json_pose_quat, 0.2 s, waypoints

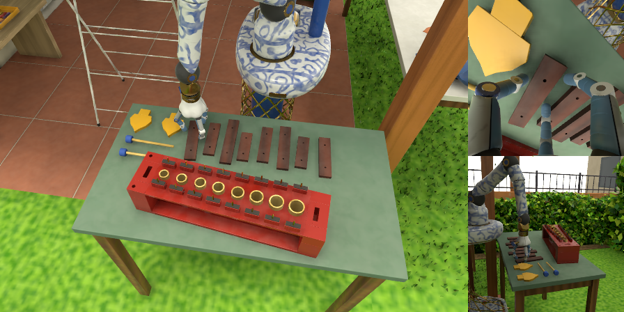R 320 -237 23, 0 1 -100, -11 99 1, 65, tips 0 -40 147, 35 20 146, -35 20 146. Base. Camera 1091 16 901, -60 -9 -79, -15 99 0
{"arm": {"position": [0.320, -0.237, 0.023], "rotation": [0.001, 0.054, -0.999, -0.003], "gripper": 0.065, "thumb": [0.000, -0.040, 0.147], "index": [0.035, 0.020, 0.146], "middle": [-0.035, 0.020, 0.146]}, "base": [0.000, 0.000, 0.000]}

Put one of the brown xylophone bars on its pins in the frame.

{"arm": {"position": [0.321, -0.237, 0.014], "rotation": [0.000, 0.054, -0.999, -0.002], "gripper": 0.064, "thumb": [0.000, -0.040, 0.146], "index": [0.034, 0.020, 0.146], "middle": [-0.035, 0.020, 0.147]}}
